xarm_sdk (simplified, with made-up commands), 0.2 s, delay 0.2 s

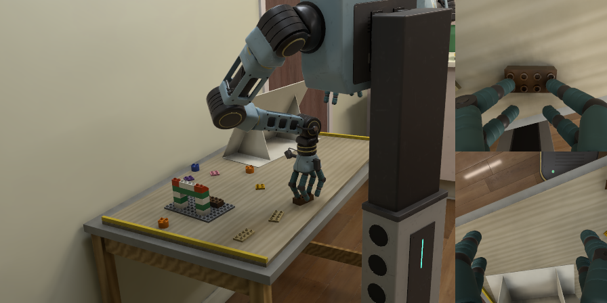R 352 -299 1048, 0 0 -100, 0 100 0, 112, tips 19 -66 131, 19 66 131, -19 66 131, -19 -66 131. L 245 -10 807, 0 0 -100, 3 -100 0, 35, tips 19 25 131, 19 -27 131, -19 -23 130, -19 22 131. Base. Camera -807 1046 1465, 77 -55 -32, -60 -80 -7
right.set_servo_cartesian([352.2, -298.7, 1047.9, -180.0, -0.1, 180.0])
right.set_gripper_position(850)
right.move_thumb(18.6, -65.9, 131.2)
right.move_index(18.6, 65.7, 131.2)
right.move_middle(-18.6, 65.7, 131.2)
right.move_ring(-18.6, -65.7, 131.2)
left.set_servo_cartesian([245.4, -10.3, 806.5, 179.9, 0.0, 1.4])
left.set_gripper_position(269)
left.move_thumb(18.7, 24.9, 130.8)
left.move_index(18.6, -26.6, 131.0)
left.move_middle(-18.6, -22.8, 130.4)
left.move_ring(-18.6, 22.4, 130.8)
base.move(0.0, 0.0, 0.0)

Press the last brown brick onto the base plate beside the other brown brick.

right.set_servo_cartesian([352.4, -298.8, 1047.9, -180.0, -0.1, 180.0])
left.set_servo_cartesian([251.0, -4.4, 834.5, 180.1, 0.0, 7.1])
left.set_gripper_position(150)
left.move_thumb(18.7, 12.4, 127.5)
left.move_index(18.6, -6.4, 124.9)
left.move_middle(-18.6, -7.8, 126.0)
left.move_ring(-18.6, 6.6, 125.7)
base.move(0.1, -0.1, 0.0)
